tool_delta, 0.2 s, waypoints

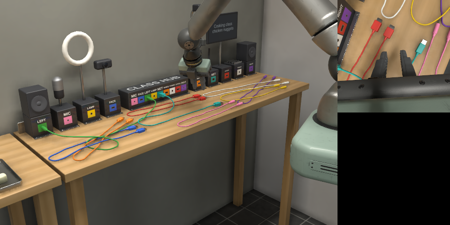R 104 418 1399, 19 88 43, 91 0 -41, 24. Camera 497, -1 35 94, 100 3 0

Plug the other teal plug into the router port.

R502519502492500516500
